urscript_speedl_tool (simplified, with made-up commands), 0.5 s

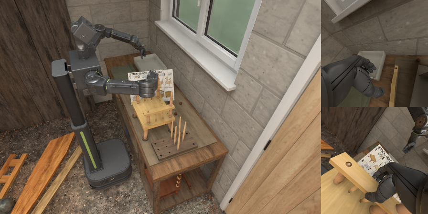R -96 944 1240, 0 100 2, -42 -1 91, 35, tips 12 13 104, 17 61 105, 3 60 106, -11 60 102, -23 56 92. L -143 884 1654, 14 98 -16, -38 -10 -92, 52, tips 13 -7 104, 17 -72 105, 3 -72 105, -10 -72 102, -23 -74 92. Base. Camera 1243, 1 68 73, 100 -2 0

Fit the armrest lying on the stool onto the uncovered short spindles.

right: speedl(in_tool([-0.001, 0.000, 0.013, 0.00, 0.00, 0.00]), a=5)
right: rq_move(190)
right: set_thumb([-0.003, -0.034, 0.009])
right: set_index([0.001, 0.015, 0.003])
right: set_middle([0.000, 0.011, 0.002])
right: set_ring([0.000, 0.004, 0.001])
right: set_little([0.000, 0.000, 0.000])
left: speedl(in_tool([0.000, 0.000, 0.000, 0.00, 0.00, 0.00]), a=5)
left: rq_move(90)
left: set_thumb([0.000, 0.000, 0.000])
left: set_index([0.000, 0.000, 0.000])
left: set_middle([0.000, 0.000, 0.000])
left: set_ring([0.000, 0.000, 0.000])
left: set_little([0.000, 0.000, 0.000])
set_base([0.000, 0.000, 0.000])
